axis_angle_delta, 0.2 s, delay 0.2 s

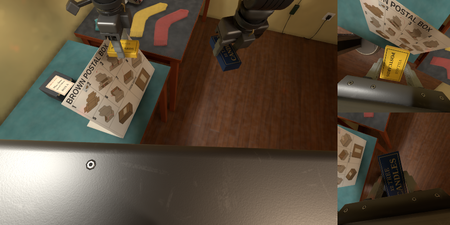R 496 -161 363, 23 6 -97, 27 -96 0, 52. L 499 159 364, 0 0 -100, 100 -3 0, 57. Base. Camera 109 2 746, 40 1 -92, 3 -100 0

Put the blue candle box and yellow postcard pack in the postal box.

right position: 0.0 0.0 0.0; gripper: 4.9
left position: 0.0 0.0 0.0; rotation: -0.19 0.98 -0.08 0.1; gripper: 5.4
base: -12.2 0.0 0.2
